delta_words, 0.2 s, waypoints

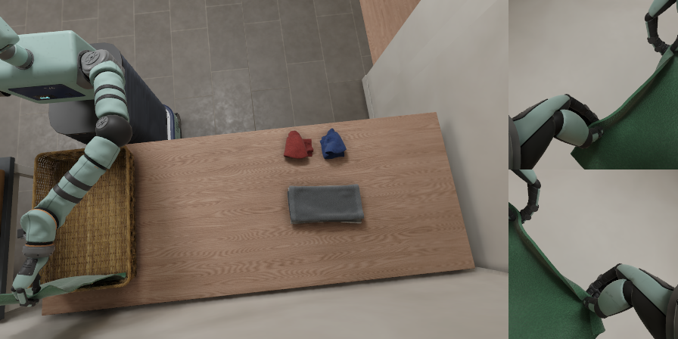R -775 760 -201, 18 67 -72, 17 -74 -65, 0, tips 13 36 102, 17 48 105, 4 49 105. L -579 760 -183, -6 67 -74, 6 74 67, 0, tips 15 -37 102, 17 -48 104, 4 -49 104. Base. Camera 1186, -1 98 20, 100 1 0

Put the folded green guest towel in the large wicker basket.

R left 2 down 10 away 24 tipright 1t502512495i499489496m500495498 L left 3 down 11 away 23 tipaway 0t500490495i499510496m500505498 B500500500
